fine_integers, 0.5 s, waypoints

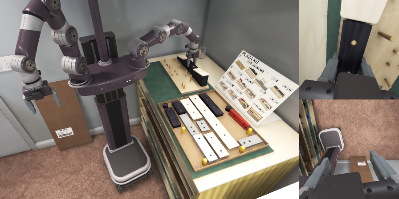R 248 -370 351, 0 0 -100, 0 -100 0, 94. L -53 723 96, 0 0 -100, -19 -98 0, 47. Base. Camera 1006 -223 919, -67 34 -66, 47 88 -2
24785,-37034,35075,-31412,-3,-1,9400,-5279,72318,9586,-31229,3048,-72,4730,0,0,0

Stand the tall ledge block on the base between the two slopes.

24790,-37038,35079,-31413,-3,6,9400,-5229,72284,7991,-31278,3192,-53,3690,-61,26,-2
